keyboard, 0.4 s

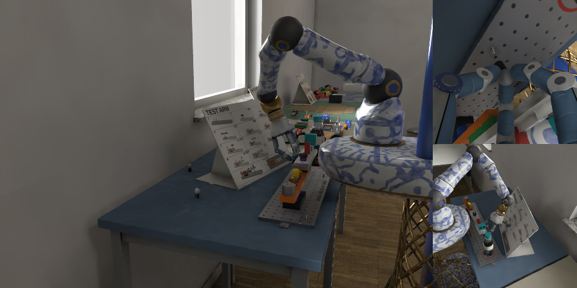R 278 364 1296, 38 90 -21, 87 -42 -25, 13, tips 0 -14 146, 14 8 146, -12 8 147. Base. Camera 445, 0 24 97, 100 2 0

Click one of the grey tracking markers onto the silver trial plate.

> d1 f17 s4 i1 e3 l1 x13
